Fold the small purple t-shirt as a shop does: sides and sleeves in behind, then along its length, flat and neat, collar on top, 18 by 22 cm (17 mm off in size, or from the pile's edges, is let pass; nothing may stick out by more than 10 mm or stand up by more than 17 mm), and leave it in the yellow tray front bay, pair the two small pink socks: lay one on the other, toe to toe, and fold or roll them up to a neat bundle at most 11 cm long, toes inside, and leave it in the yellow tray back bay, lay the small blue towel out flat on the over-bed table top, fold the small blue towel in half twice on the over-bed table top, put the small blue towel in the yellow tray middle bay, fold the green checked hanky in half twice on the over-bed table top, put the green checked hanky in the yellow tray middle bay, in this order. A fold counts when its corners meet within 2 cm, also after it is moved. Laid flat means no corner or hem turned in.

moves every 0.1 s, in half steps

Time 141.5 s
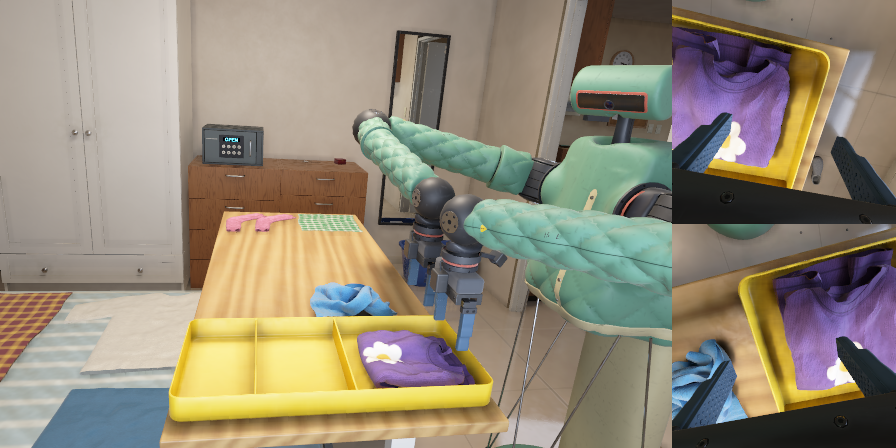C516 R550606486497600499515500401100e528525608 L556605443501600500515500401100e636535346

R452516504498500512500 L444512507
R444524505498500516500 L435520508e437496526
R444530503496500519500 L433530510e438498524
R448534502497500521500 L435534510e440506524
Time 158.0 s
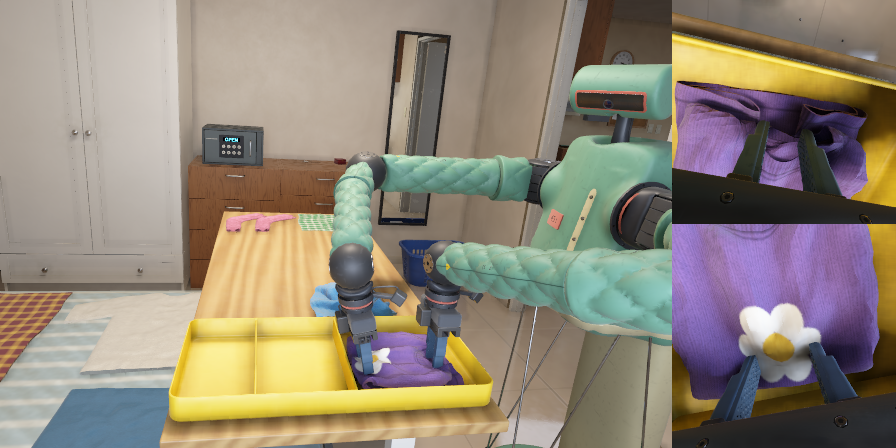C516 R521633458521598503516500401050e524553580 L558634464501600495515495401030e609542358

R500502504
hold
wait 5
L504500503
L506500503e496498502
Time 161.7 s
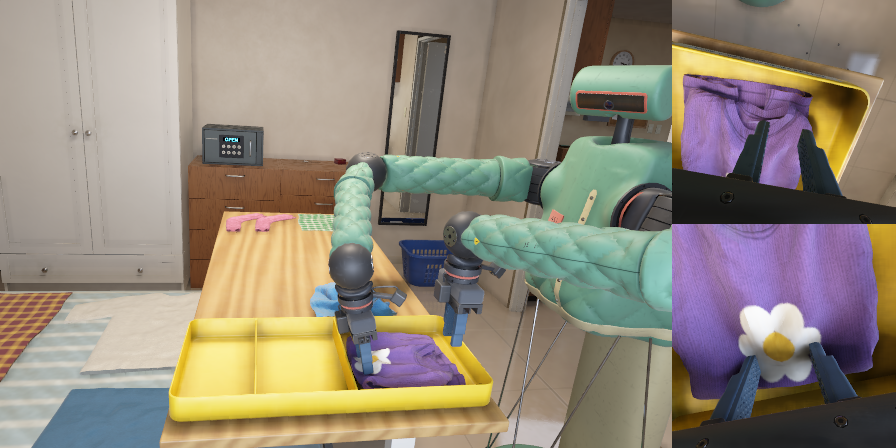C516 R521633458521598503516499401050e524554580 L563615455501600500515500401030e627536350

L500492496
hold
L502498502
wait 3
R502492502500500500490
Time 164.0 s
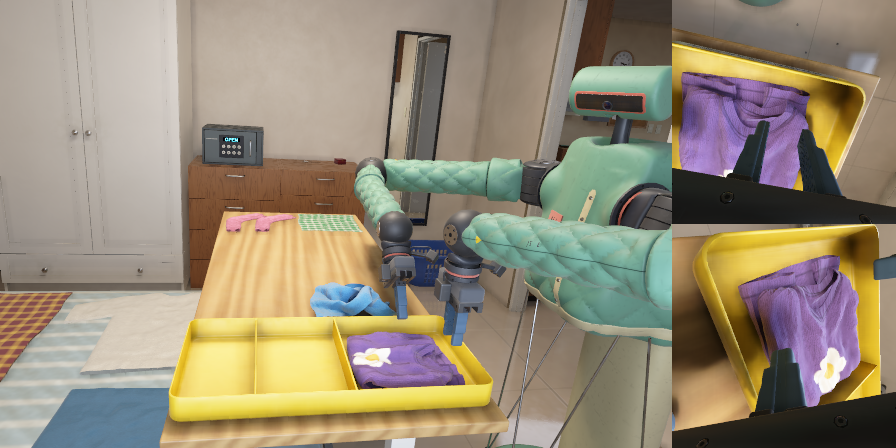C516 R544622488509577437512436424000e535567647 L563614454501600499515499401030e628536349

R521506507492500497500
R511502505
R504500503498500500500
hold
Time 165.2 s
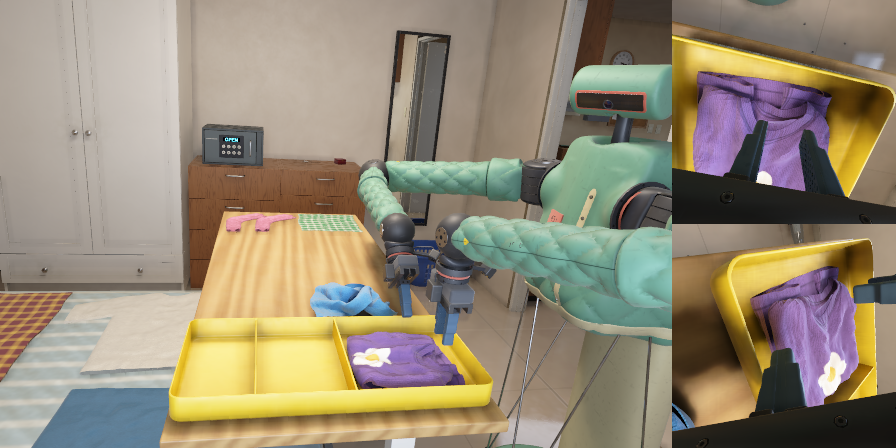C516 R546622491510574434511433427000e538569653 L559618461500600501515501401033e620537353

R498490518 L484524536
R500488518 L482524534502500502500
R500486518 L484528534504500501500
R500488516 L487532528
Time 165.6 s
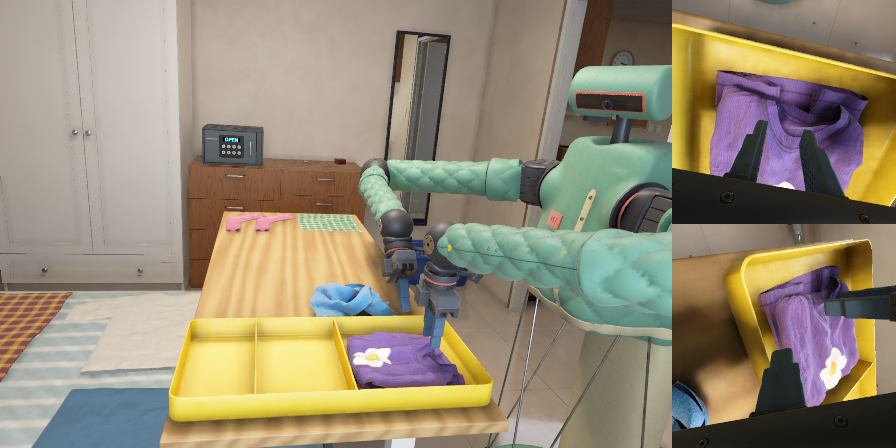C516 R546620495510574434511433427000e540568657 L555624468500600503515503401033e611538357

R500490516 L490536519502500500500
R500492516 L495532511
R501492512 L500526504
R501494508 L502516502
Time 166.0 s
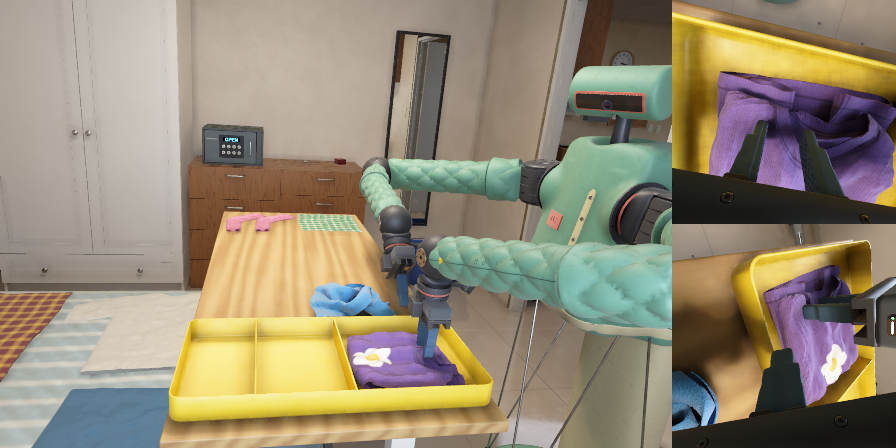C516 R545619498510574434511433427000e541567660 L554632470500600504516504401033e607542359

R501496506 L502510502e489504507
hold
hold
hold
hold
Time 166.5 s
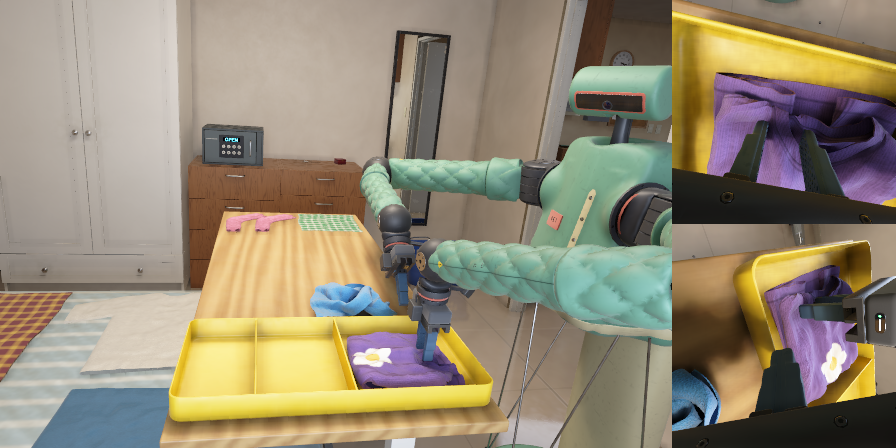C516 R545618498510574434511433427000e541567660 L554633470500600504515504401033e606542360

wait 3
L502498502500500500497
hold
L500498504
L500498504500500500497
hold
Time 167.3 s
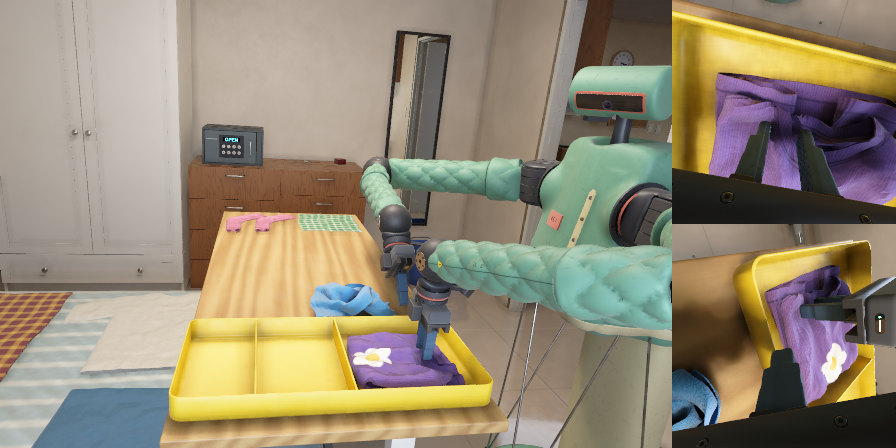C516 R545618498510574434511433427000e541567660 L554633471500600505515505401027e606542360

L502498502500500500497
hold
L502498500500500500497
hold
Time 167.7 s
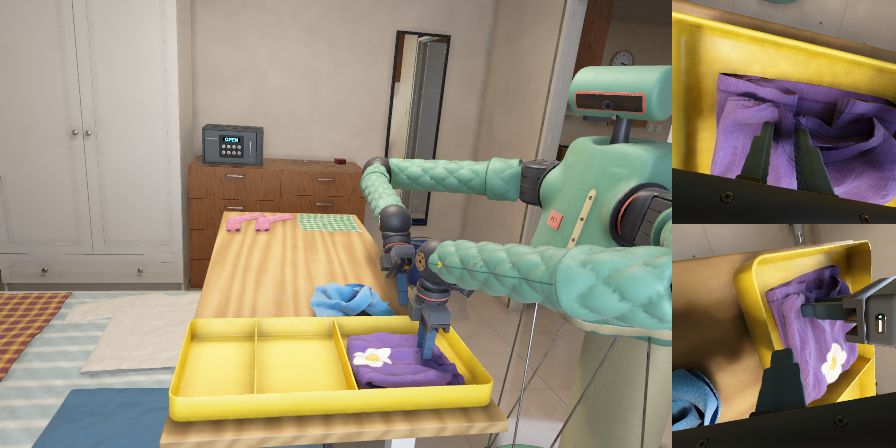C516 R545618498510574434511433427000e541567660 L554633471500600505515505401021e606542359

L502498502500500500497
hold
L502498502498500500497
hold
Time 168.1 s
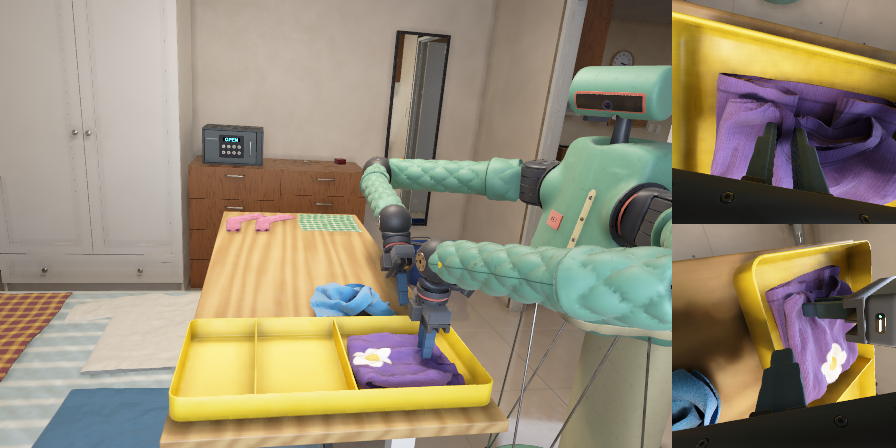C516 R545618498510574434511433427000e541567660 L554633471500600505516505401016e606542360

L502498502500500502497
hold
L502498502500500500497
hold
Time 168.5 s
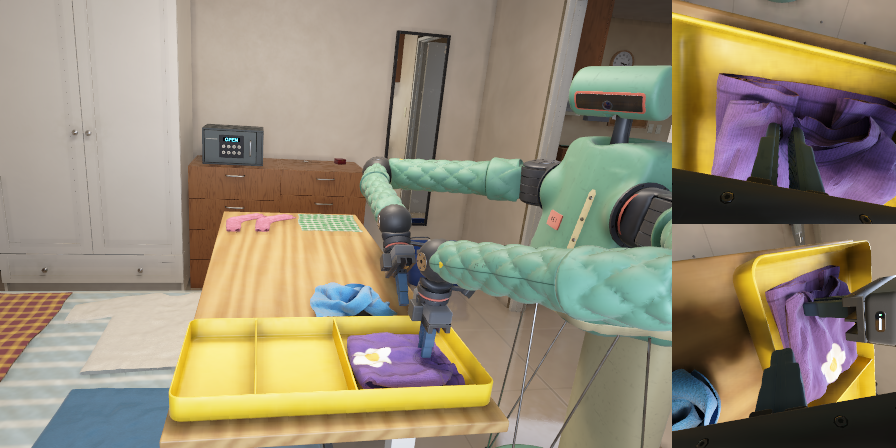C516 R545618498510574434511433427000e541567660 L554633471499600505515505401010e607542359

L500498502500500500497
hold
L502498502500500500497
hold
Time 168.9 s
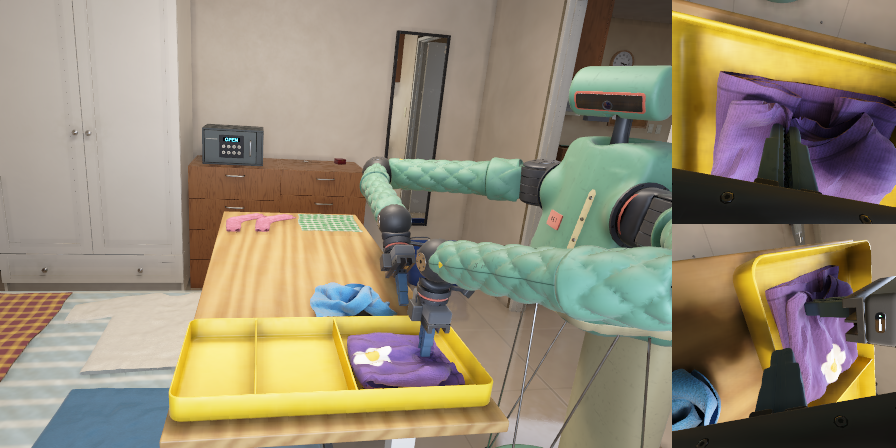C516 R545618498510574434511433427000e541567660 L554633471499600505515505401003e607542359

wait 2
L500498504
L500498504500500500507
L501498506
hold
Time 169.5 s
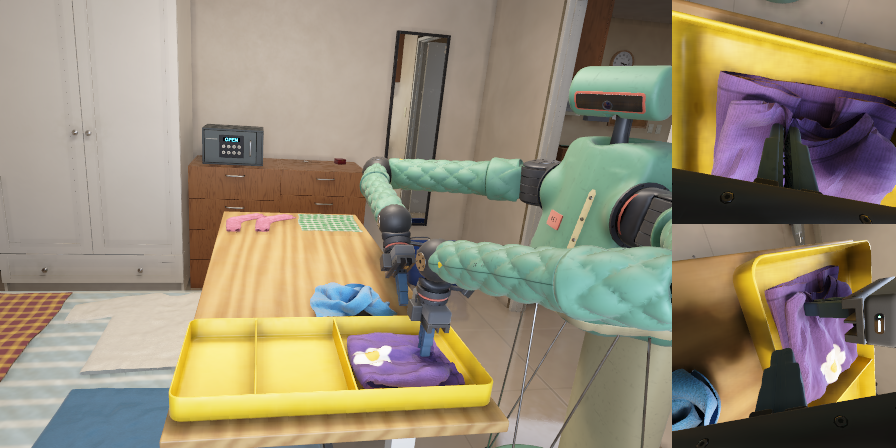C516 R545618498510574434511433427000e541567660 L554633471500600505515505401004e606542360

L503498506
L503498506
L501498506
hold
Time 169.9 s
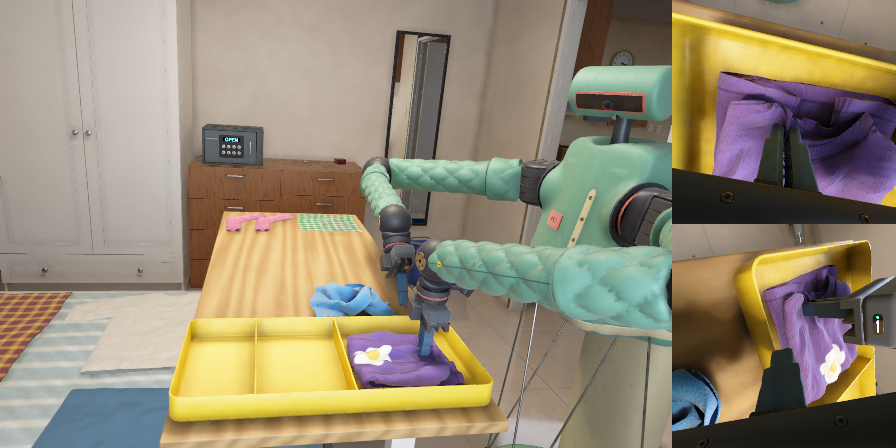C516 R545618498510574434511433427000e541567660 L554633472500600505515505401004e605542360

L500498504
L501498506
hold
L501498506
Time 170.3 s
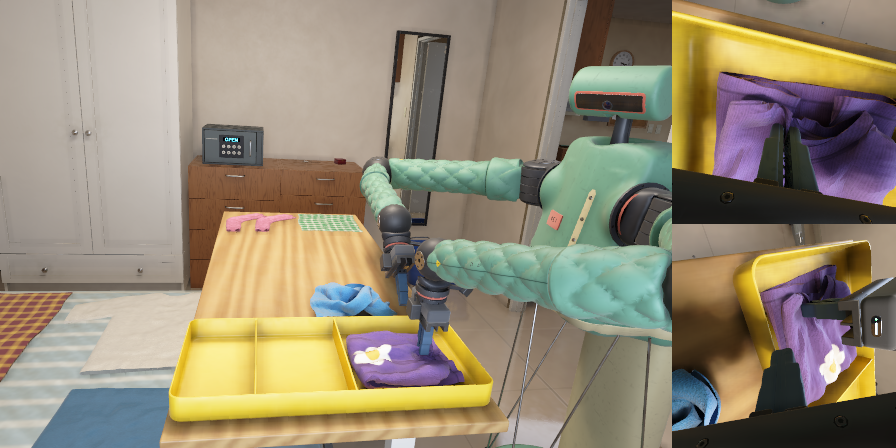C516 R545618498510574434511433427000e541567660 L553633473500600505515505401004e605542361

hold
L503498506
hold
L500498504
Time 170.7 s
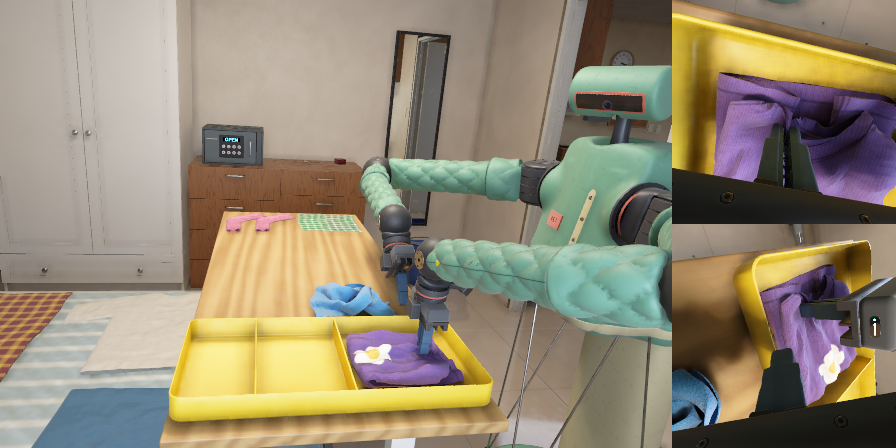C516 R545618498510574434511433427000e541567660 L553633473500600505516505401004e604542361

L500498504
hold
hold
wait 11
L502496502
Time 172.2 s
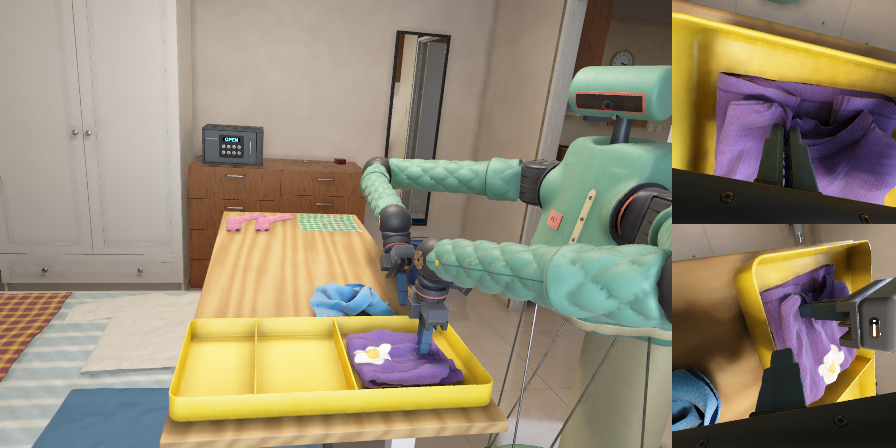C516 R545618498510574434511433427000e541567660 L553633474500600505516505401004e604542361

L502492502
L500484504
L500478504
L502470504
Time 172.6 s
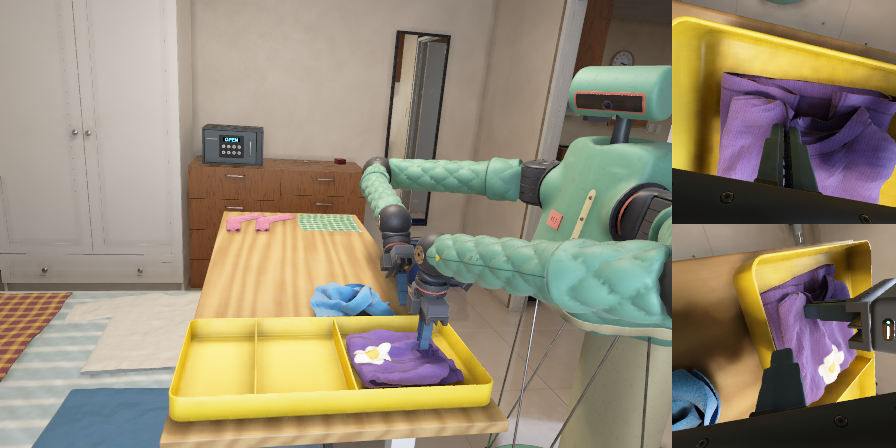C516 R545618498510574434511433427000e541567660 L553630474500600505515505401004e604541361

L502464504e498482502
L500468504
L500474502
L502482502
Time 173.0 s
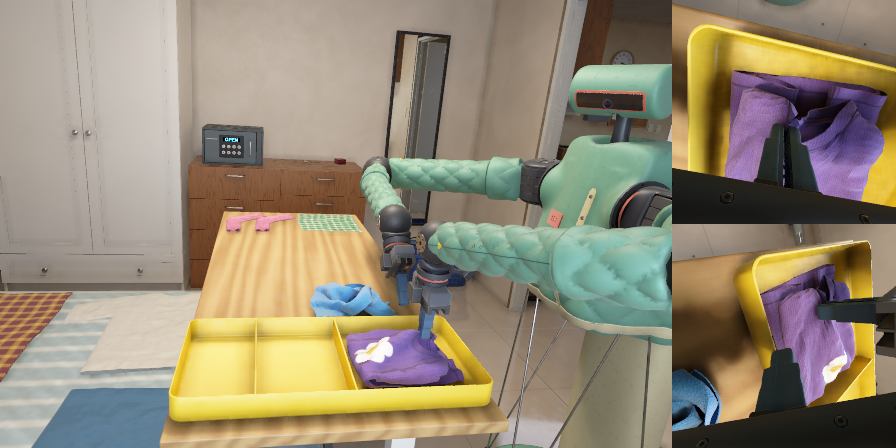C516 R545619499510574434511433427000e541567660 L553624474499600505515505401004e605538361

L502488502
L502494502
hold
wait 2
R504496501500500504500
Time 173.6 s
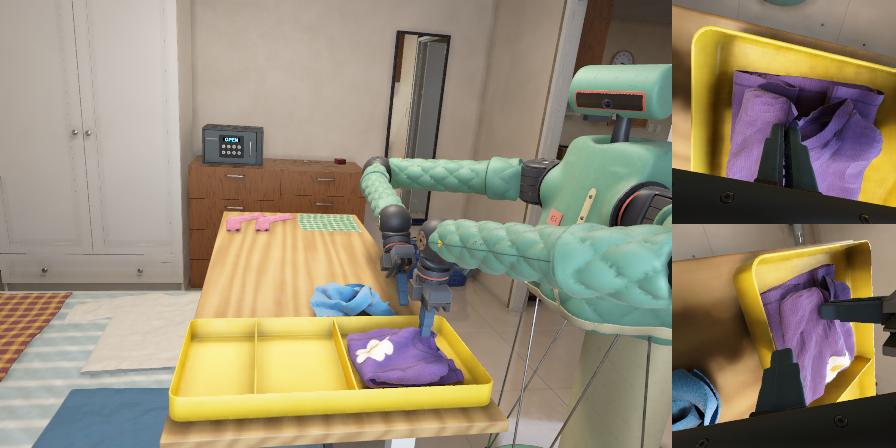C516 R545618498510574434511433427000e541567660 L553623474500600505515505401004e605537361

R508494503503500506500 L500498502500500498500
R514494502505498511500 L502496502500500496500
R518494502508498517500 L502496500499500494500
R524494501513500523500e483472476 L502496500501500494500
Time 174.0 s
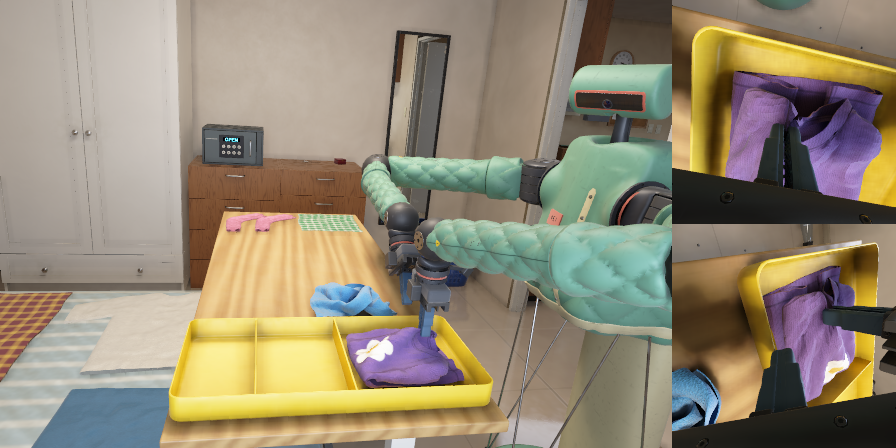C516 R547618499504577437517437424000e540564658 L553623474502600505516504401004e604537361

R529494502516502528500 L502496502503500492500e491504507
R528496500514504532500 L502496500503500492500
R526494499514506532500 L500494500501500492500
R524500499514508531500 L502498502501500490500
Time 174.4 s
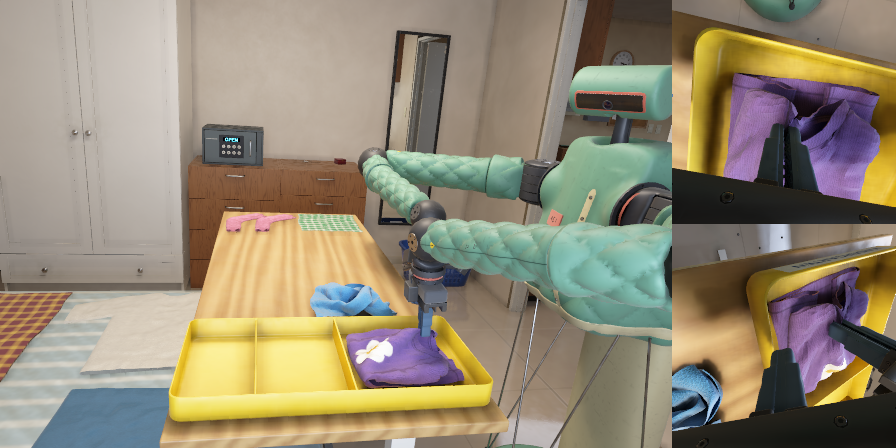C516 R553617499484583446528451417000e536558650 L553623474509599507516505401004e604537362

R520498496514510531500 L502496502503500490500
R519500492514512531500 L502498500503500490500
R521500487514512531500 L502496500501500492500
R522504483514512531500 L502496502501500492500
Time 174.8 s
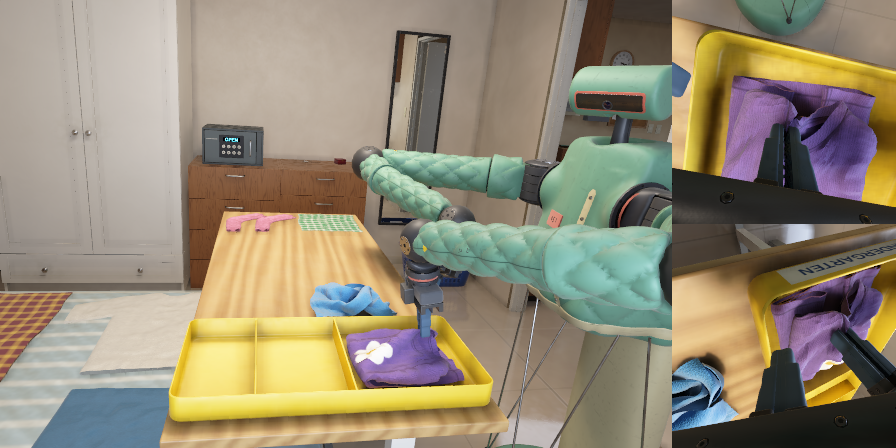C516 R557618496462582457530467411000e530555634 L553623473516598508516506401004e603538362

R522504481514512531500 L502496502503500492500
R520506479516512530500 L502496502503500490500
R517506478515512526500 L502496502501500490500
R516506480513512523500 L502496502501500492500
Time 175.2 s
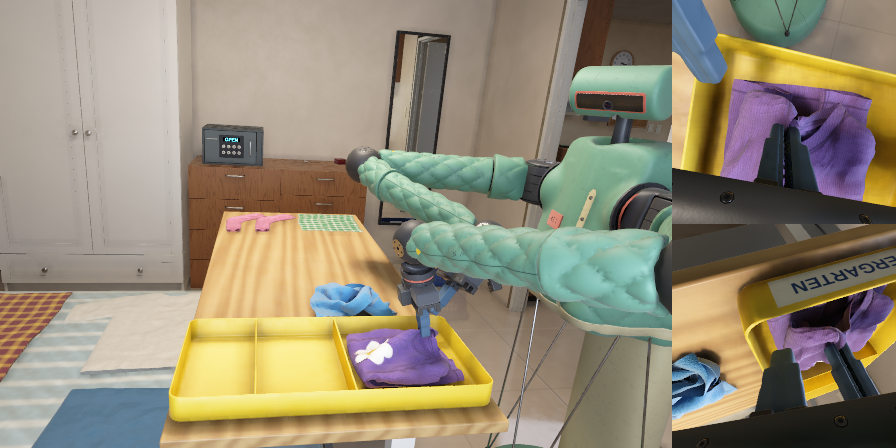C516 R561619491441575470528484405000e524553609 L553623473523597510517506402004e602539363

R512504484510510519500 L500496502501500494500
R511502491508508513500
R507500495505504507500
hold
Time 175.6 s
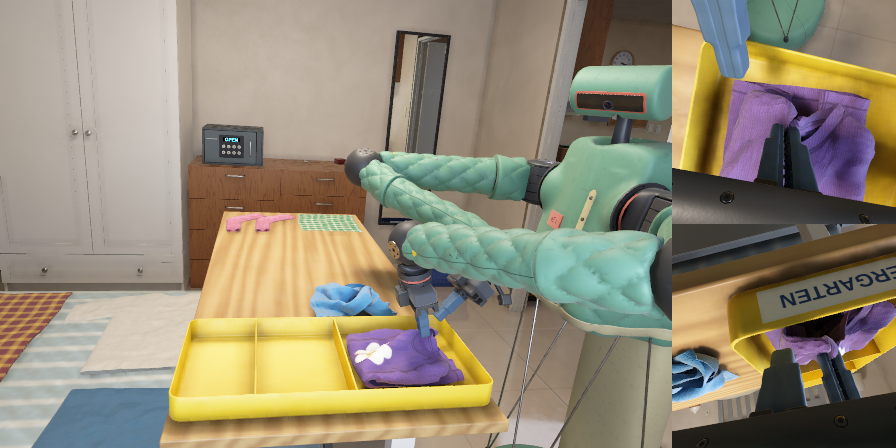C516 R562621488432570478523492403000e524553595 L553623473526596510517506402004e602539363

hold
hold
L502498502
hold
hold
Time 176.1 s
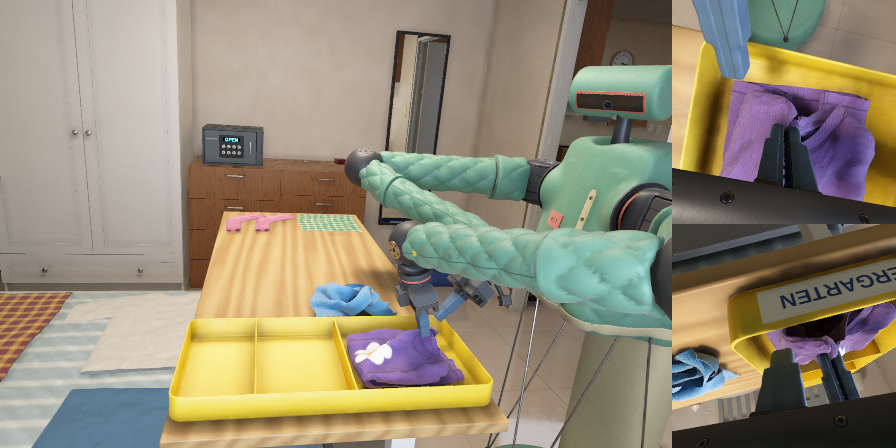C516 R562621488432570478523492403000e524553595 L553623473526596510517506402004e602539363

R500496504500502498500 L502498504
R501494506501502496500 L503502506
R499492508501500494500 L505506507
R495490509501500490500 L505510509498500502500
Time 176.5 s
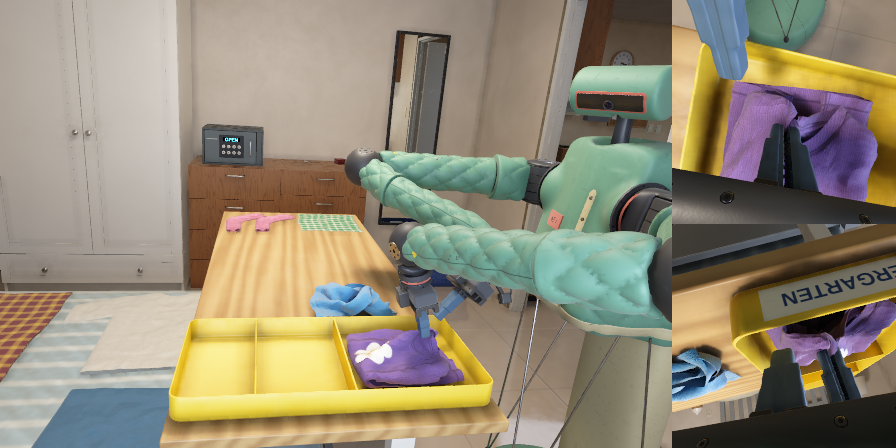C516 R562620489434572479523492403000e524552596 L554624474526596510517506402004e601540363

R492486513502500486500 L505514511497500504500
R492484515504500481500 L503518512497500506500
R492482517503500479500 L501518512497500508500
R492482515503500479500 L501516510497500508500e485502512
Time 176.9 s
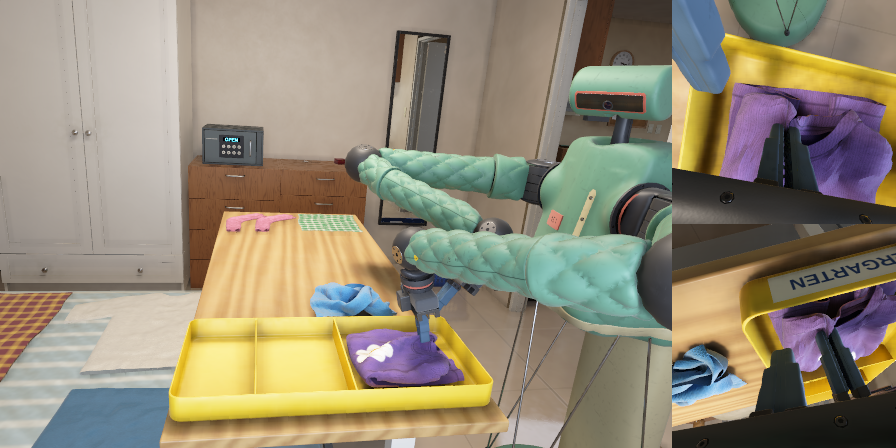C516 R560617492444581481521492403000e524551606 L554628476522597508517505401004e599541364

R490482515502500482500 L501512508495500509500
R492484515502500482500 L499510506497500508500
R492486515502500484500 L499508504497500508500
R491486509500500486500 L500510502498502512500
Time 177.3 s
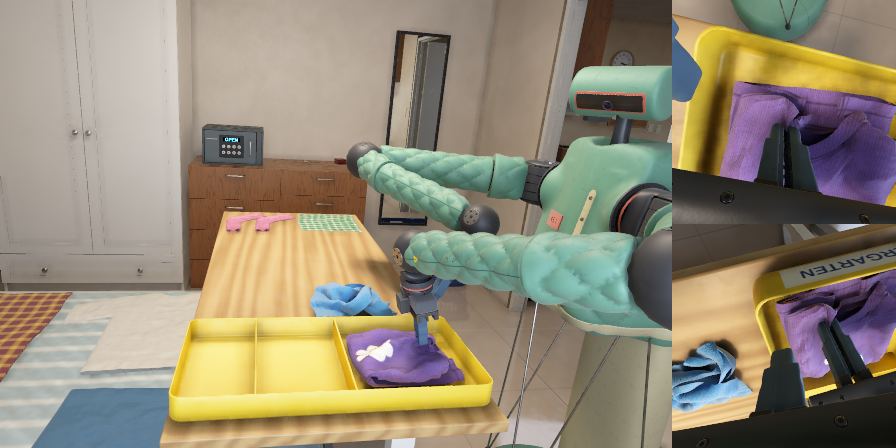C516 R558615495455588483521492403000e525550614 L553630477521598507517503402004e597540366

R493486507501502490500 L502510500496502517500
R495486505499504490500
hold
hold
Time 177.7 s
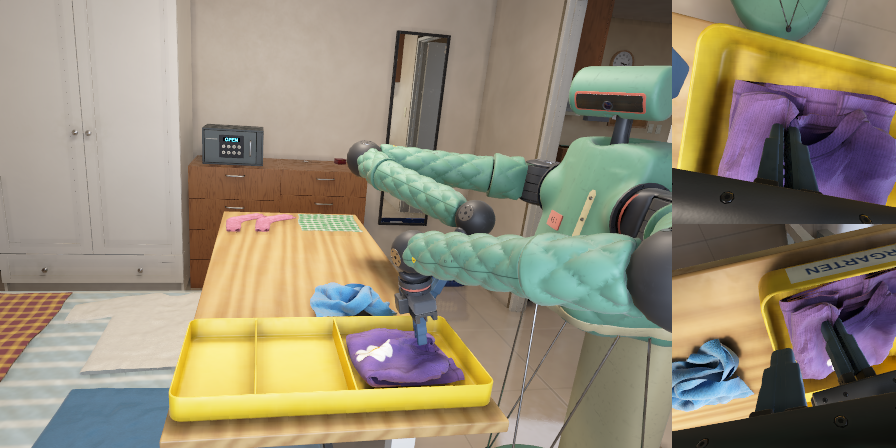C516 R558614496458589484522493403000e526549616 L553630477521597508518504402004e597540366

R496492500 L504510501
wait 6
L504508500494504517522
hold
L504506500494502519500
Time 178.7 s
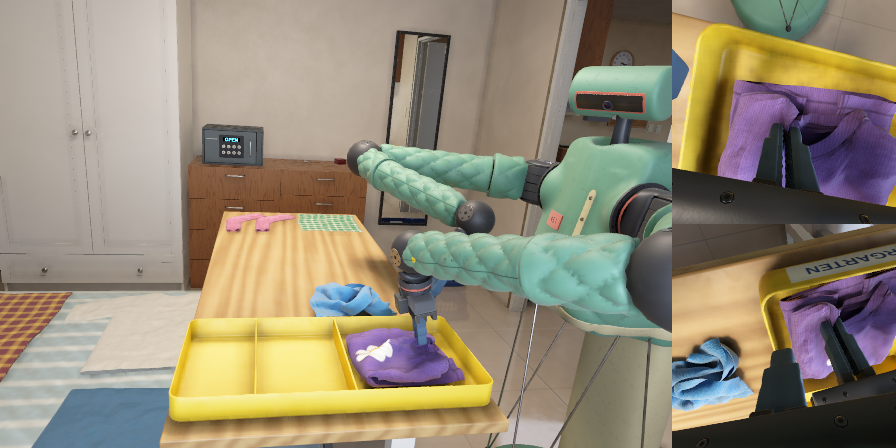C516 R558614496458589483523493403000e526549616 L553630477521597508517504402016e597541366

L506504497495502521500
L507504493495504523500
L510504487495504523500
L513504474495504523500
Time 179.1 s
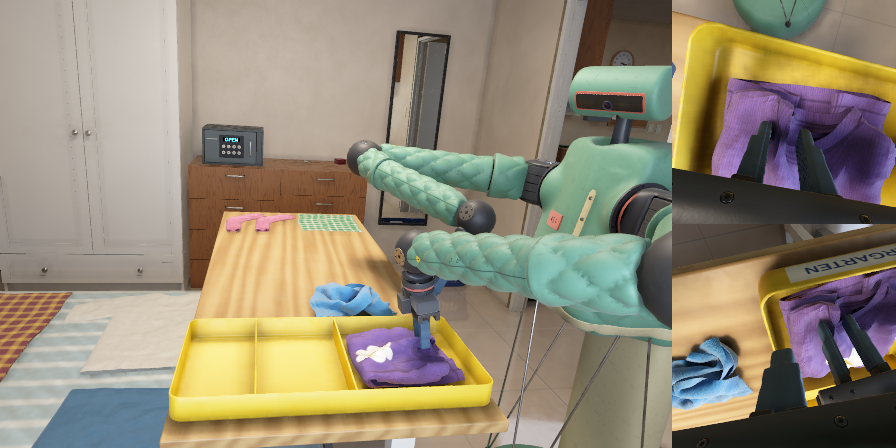C516 R557613496457589483522492403000e526549616 L554630475517598507518504402026e599540364

L514504464493504523500
L509494457494502517500
L508488453494502513500e541494475
L510474454493502511500
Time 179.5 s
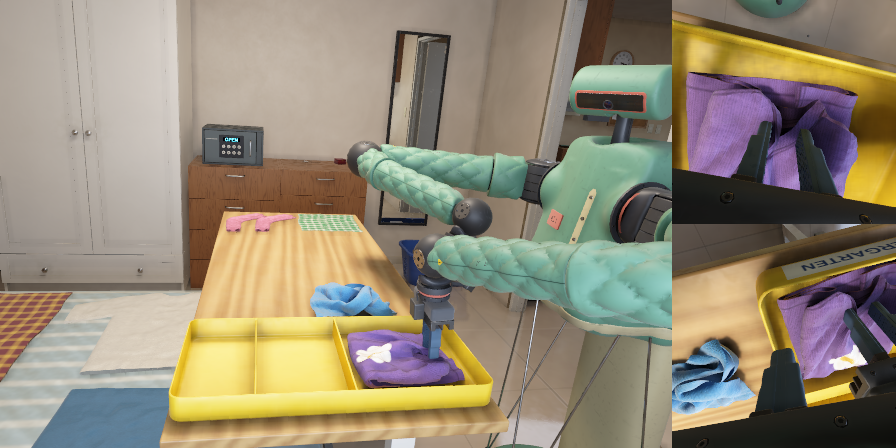C516 R557613496460590483520491402000e526549617 L556629465507600502516501401026e609540358

L509458457493500509500
L511442460495500509500
L511432462497500508500
L510438470
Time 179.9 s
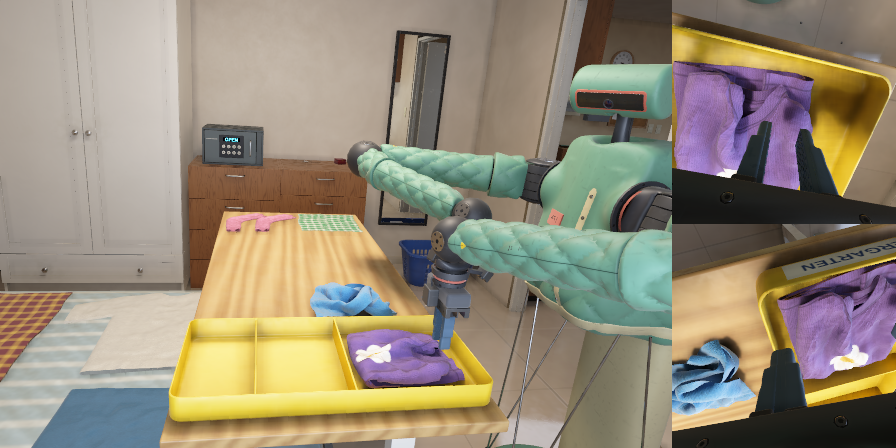C516 R557613496460590483520490402000e526549617 L558617456501600500516500401026e622536352

L507450477e529486490
L504468487
L503482496
hold
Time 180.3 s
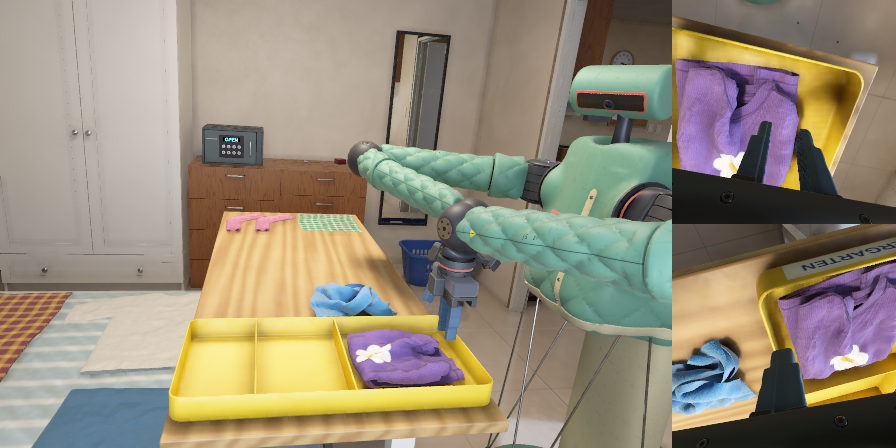C516 R557613496460590483520490402000e526550618 L559611453501600500516500401026e627534350

L500496502
hold
hold
R502496502500500498540 L502500502500500502524
R500498502501500496540 L502504502
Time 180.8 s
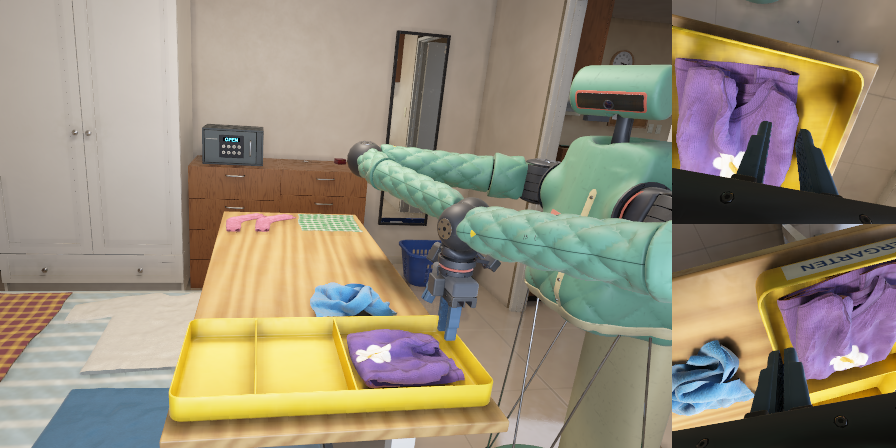C516 R557613496461591483520490402014e526550617 L559611453500600500516500401026e627534350

R498498500503500492540 L502510500
R496498500502500488540 L500514500502500500500
R494500499502500484540 L500520498
R494504497503500479540 L500526498502500500500
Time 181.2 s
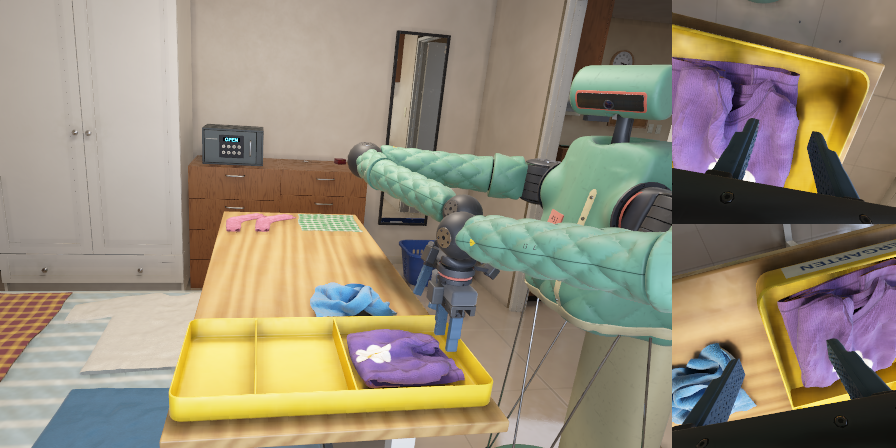C516 R556614495471594485519491402093e526551619 L559616452500600501516501401050e628536349

R493506493505502477527 L500530500502500502500
R493508493507502477500 L500530500502500502500
R493512493507500477500 L502530500e492512501
R493514491507500479500 L502530500502500500500e490510503
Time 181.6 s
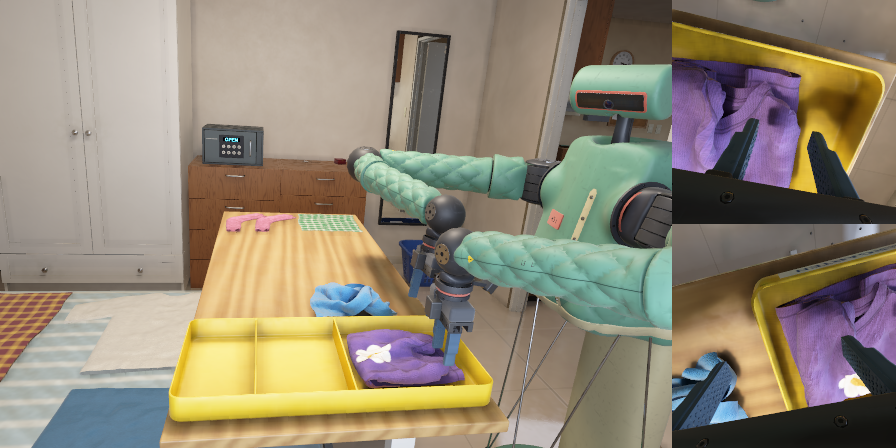C516 R553616493487599491516493402110e526554619 L558623451500600503516503401050e628539349

R493522491507500479500 L502530502
R495532489508500481500 L502528502
R495548493506500485500 L502530502
R498556496505500493500 L502528502
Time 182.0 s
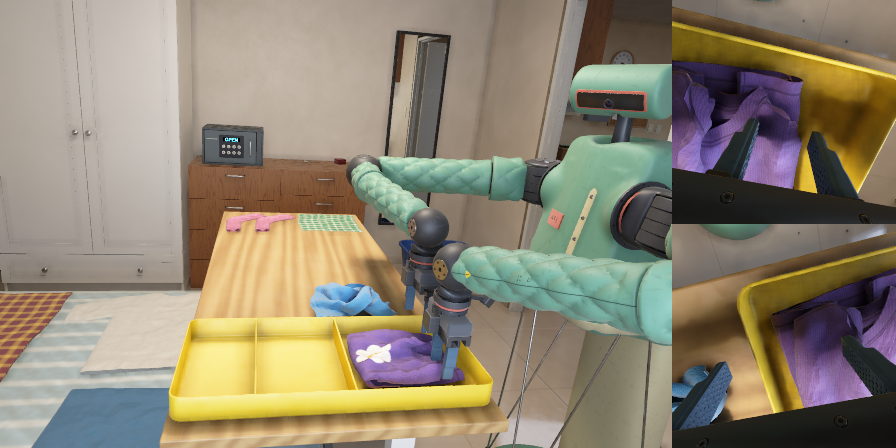C516 R552626491500600496516496401110e525560616 L558630451500600503516503401050e627542349

R502554502502500498500e500530488 L502524502
R502540502 L502518502
R502524502 L502510504
R502514502 L500504504
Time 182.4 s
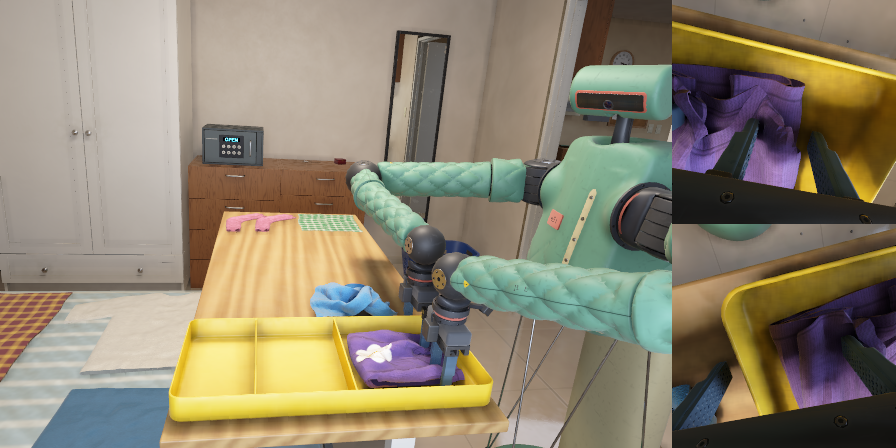C516 R552634491501600496516496401110e526565615 L558634452500600503516503401049e626544349

L500502502
R500500502
hold
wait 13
R502498504
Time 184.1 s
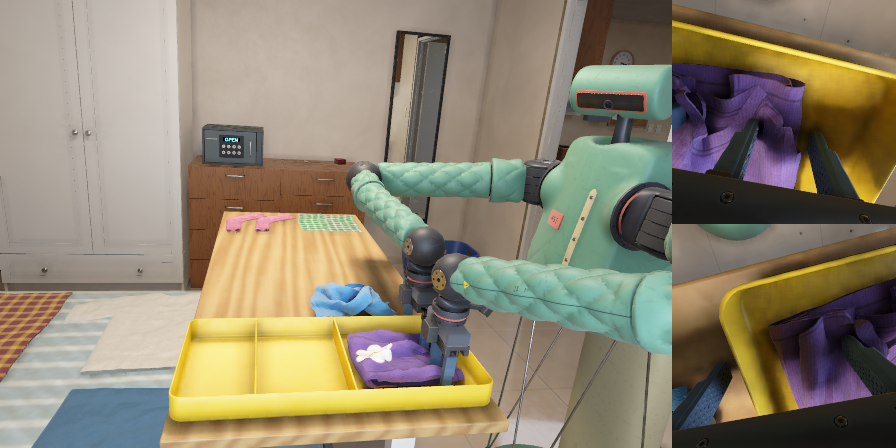C516 R552634491500600496516496401110e526565615 L558634451500600503516503401049e626545349

R503498506 L502500500
R501498508 L501500496
R499500508 L503500494
R499500510 L503500494
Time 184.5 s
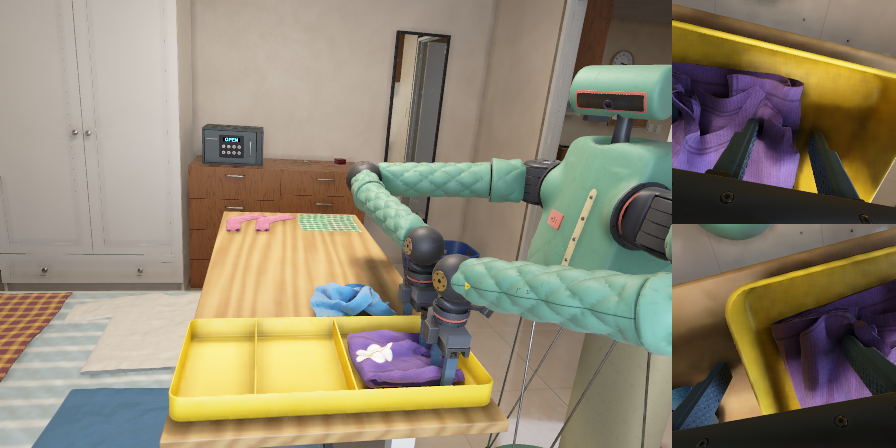C516 R552634492500600496516496401110e526565616 L558634450500600504516504401050e627545349

R500498512 L503500492e500498500
R500498512 L505500491e498496502
R500498512 L505500491
R501498512 L505500491
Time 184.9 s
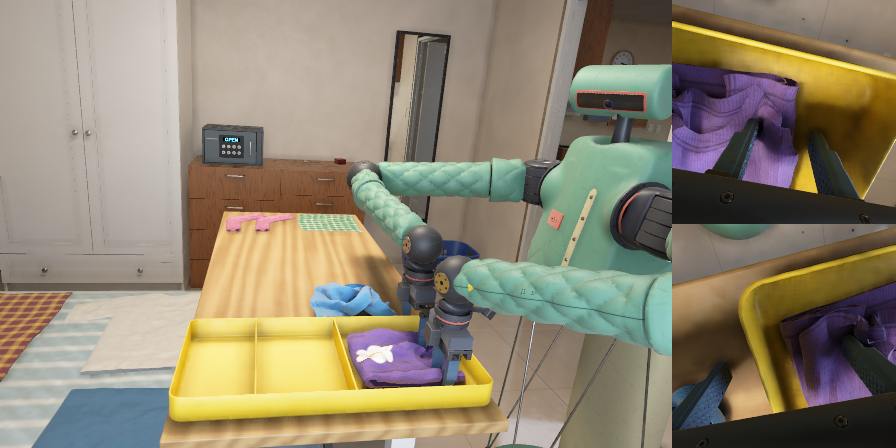C516 R551634494500600496516496401110e526565618 L559634449500600504516504401050e629544348

R501498510 L503500492
R501498510 L503500492
R501498510 L503500494
R501498508 L503500494
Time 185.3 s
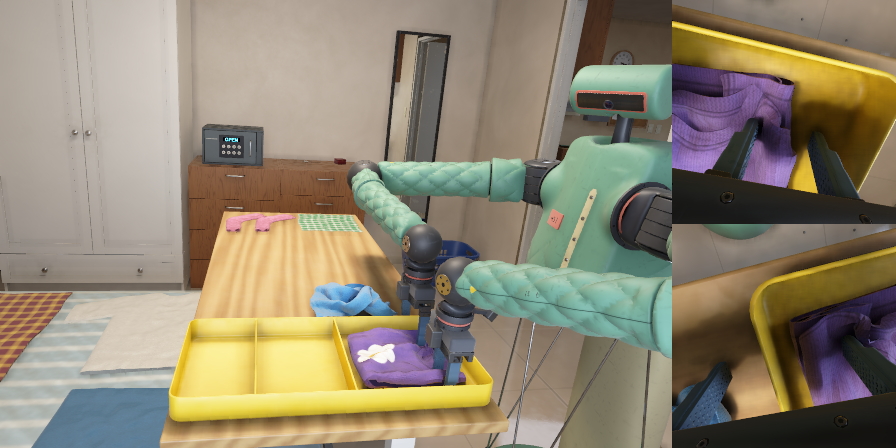C516 R551634496500600496516496401110e527565620 L559634447500600504516504401050e630544347

R501498506 L503500496
R501498506
hold
hold
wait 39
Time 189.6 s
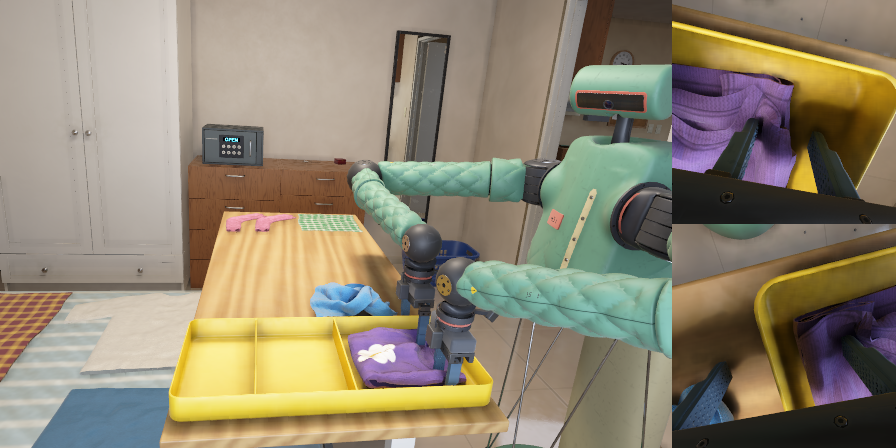C516 R551634496500600496516496401110e527565621 L559634447500600504516504401050e631545347

R500494502 L504494500
R500486502 L504488500
R502476504502500500500 L502478500496500500500
R502466504 L502466500
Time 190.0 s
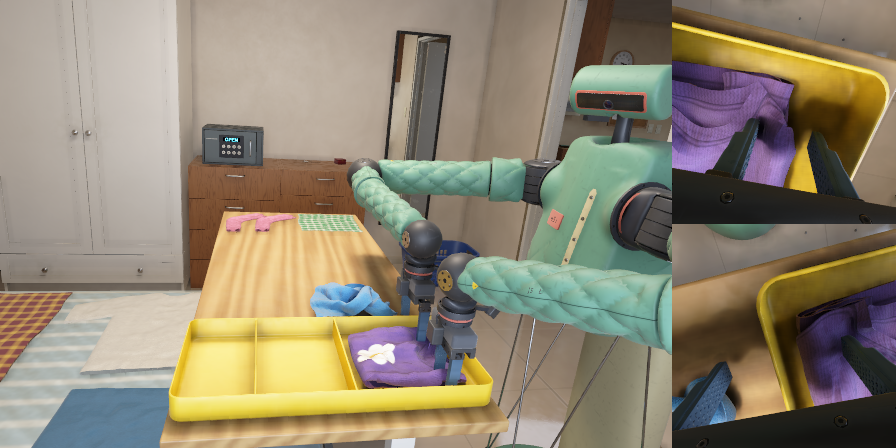C516 R551631496501600497516497401110e527564621 L559631446500600502516502401050e632544347

R502452502502500502500 L502452502
R502442502 L502442502498500498500
R506438499502500500500 L506438501496500499500e497478504
R510442499502500500500 L508440503e502474502
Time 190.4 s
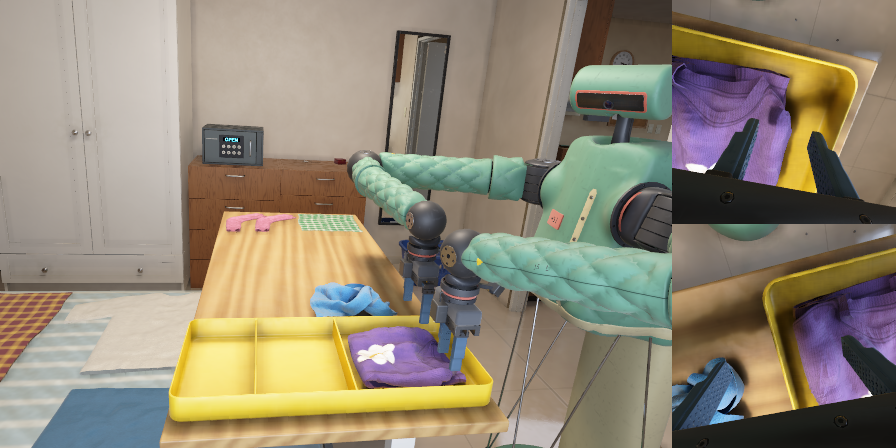C516 R552619496500600498516498401110e526557620 L560620446500600501516501401050e633540347

R513442494502500500500 L513440504
R519444492502500500500 L515442504498500500500
R519452490 L514452502
R515464492 L512464502
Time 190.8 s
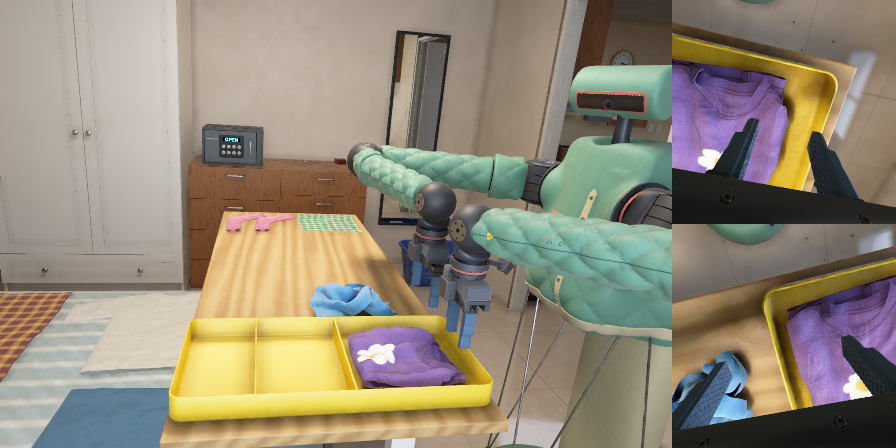C516 R555608494500600499516499401110e526551616 L563609446500600500516500401050e636536346

R512476497 L510474503
R508486499 L506482503
R504492501
R502496502 L502496504
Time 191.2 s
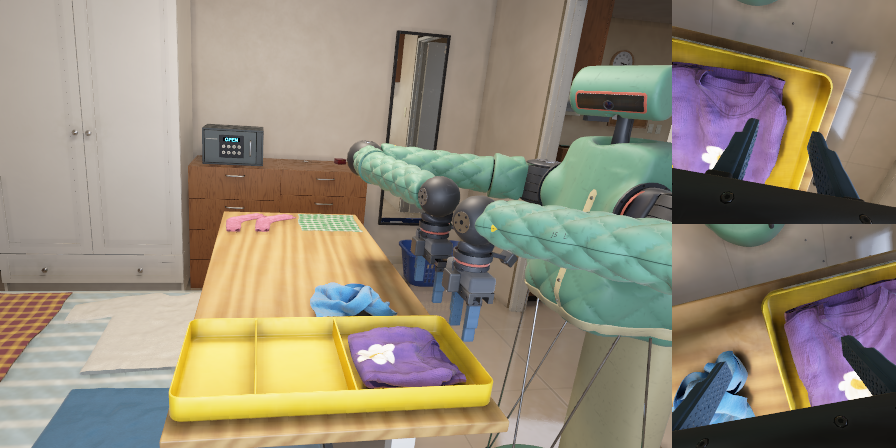C516 R556606493500600499516499401110e525549615 L564606446500600500516500401050e637535346

hold
hold
R499498504500500500460 L500498496500500500520
R493500507500500500460 L495500491
R483506510500500500460 L490504483
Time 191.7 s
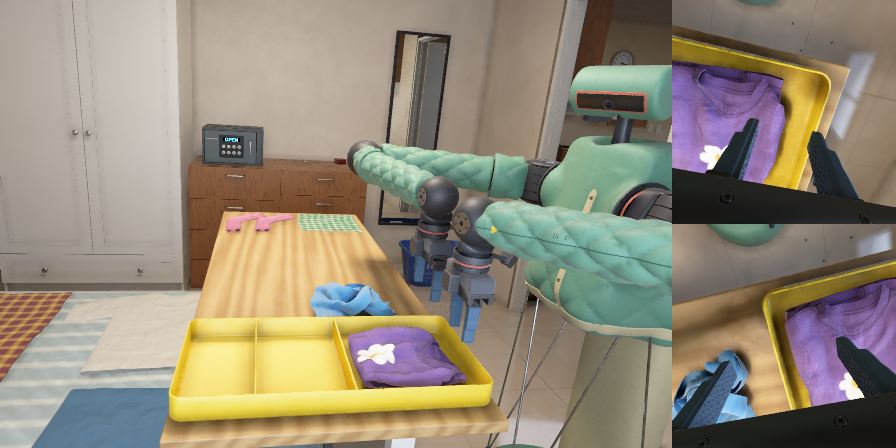C516 R555606494500600500516500401089e526549616 L563606445500600500516500401050e638536346

R475510513500500500460e502508514 L487506473
R466518516500500500474e502510520 L479514464
R460524519 L474522457
R460532517 L472530457
